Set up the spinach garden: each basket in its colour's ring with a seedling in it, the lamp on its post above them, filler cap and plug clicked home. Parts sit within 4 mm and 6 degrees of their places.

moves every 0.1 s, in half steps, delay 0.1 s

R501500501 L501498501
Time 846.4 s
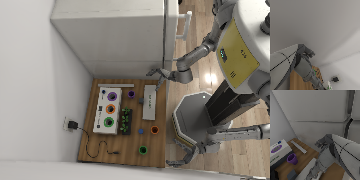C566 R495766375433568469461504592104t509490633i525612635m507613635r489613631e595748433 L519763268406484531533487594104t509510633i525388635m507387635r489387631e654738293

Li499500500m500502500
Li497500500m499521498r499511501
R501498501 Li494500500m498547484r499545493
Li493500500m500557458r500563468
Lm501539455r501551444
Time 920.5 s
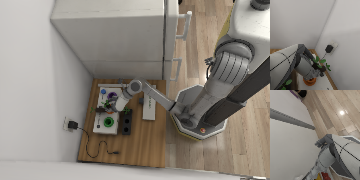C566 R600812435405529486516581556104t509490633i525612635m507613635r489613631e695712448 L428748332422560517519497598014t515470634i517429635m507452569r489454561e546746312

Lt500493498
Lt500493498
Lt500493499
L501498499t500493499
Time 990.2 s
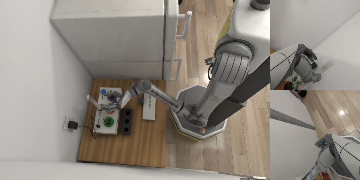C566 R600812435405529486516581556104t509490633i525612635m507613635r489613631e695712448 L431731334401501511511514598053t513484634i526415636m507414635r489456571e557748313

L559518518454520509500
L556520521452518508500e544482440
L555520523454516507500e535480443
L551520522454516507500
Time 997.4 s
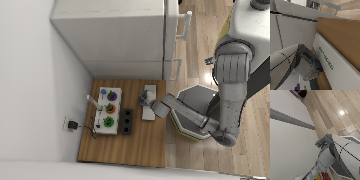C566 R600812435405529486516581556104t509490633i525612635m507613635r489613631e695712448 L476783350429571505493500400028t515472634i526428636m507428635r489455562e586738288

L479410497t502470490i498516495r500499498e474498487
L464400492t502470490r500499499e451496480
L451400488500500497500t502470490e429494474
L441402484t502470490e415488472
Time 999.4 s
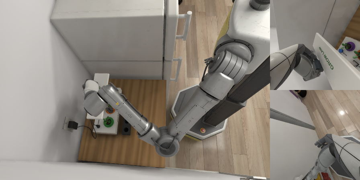C566 R600812435405529486516581556104t509490633i525612635m507613635r489613631e695712448 L413704333435576505493500400028t515472634i525428636m507428635r489454560e510705275

L500506500t502469489m499514495
Lt501469489i498516495
Lt501470489
Lt501469489
L503496500499500499500t501469489
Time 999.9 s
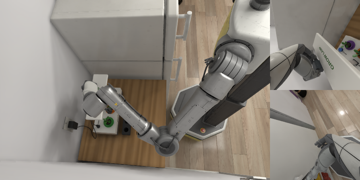C566 R600812435405529486516581556104t509490633i525612635m507613635r489613631e695712448 L412705333435576505494501400028t515472634i525428636m507428635r489454560e510705275

Lt501468489i498517495
Lt501468489
Lt501468489
Lt501469489
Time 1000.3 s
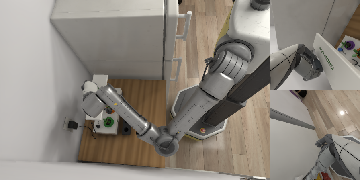C566 R600812435405529486516581556104t509490633i525612635m507613635r489613631e695712448 L412705333436576504494500400028t515472634i526428636m507428635r489454560e509705275

L506496503t501470489i498516495
L507494504t501470490m499513495
Lt501470489
Lt501470489
Lt501469489m500514495
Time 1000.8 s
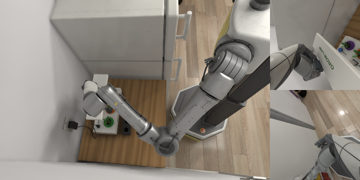C566 R600812435405529486516581556104t509490633i525612635m507613635r489613631e695712448 L412705333436576504494500400028t515472634i526428636m506427635r489454560e510705275

Lt501468489i498517495
L504498501t501468489
L501500501t501469489
L500504503500502500500t501470489i498516495
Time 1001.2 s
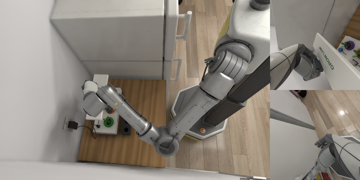C566 R600812435405529486516581556104t509490633i525612635m507613635r489613631e695712448 L412705333436576504494500400028t515472634i526428636m507427635r489454560e510705275

L500506503t500470490
L501508501t500470490
L503508503t500470490m499513496
L503508503t500471490
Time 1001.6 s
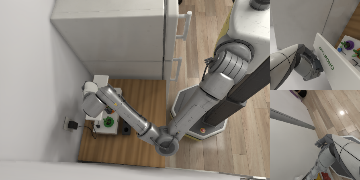C566 R600812435405529486516581556104t509490633i525612635m507613635r489613631e695712448 L411707333436576505493500400028t515472634i526428636m507427635r489454560e510706276

L504506501t500471490
L504506501t500471490i498515495m499513495
Lt500472490
Lt500472490
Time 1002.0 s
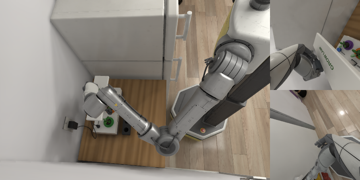C566 R600812435405529486516581556104t509490633i525612635m507613635r489613631e695712448 L411709333436576505493500400028t515472634i526428636m507427635r489454560e510707276

Lt500471490i497515495
Lt501469489i497516495m499514495
Lt501468489
L503502503t501468488i498517494
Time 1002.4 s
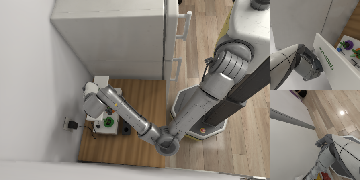C566 R600812435405529486516581556104t509490633i525612635m507613635r489613631e695712448 L411709333436576505493500400028t515472634i526428636m507428635r489454560e511707276

L501510501t501468488
L501518501t501468489
L501518501t501467488
L503514503t501467487m499515494
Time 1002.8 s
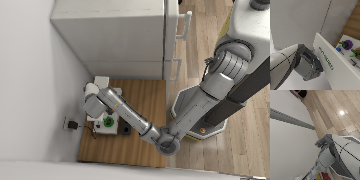C566 R600812435405529486516581556104t509490633i525612635m507613635r489613631e695712448 L411712333436576505493500400028t515472634i526428635m507428635r489454560e511708276

L504510501500498497500t501469489i497516495m500514495
L504506501t500484496i499508498m500507498
L504500501500500500500t500501500i501500500m499500500
Lm499500500
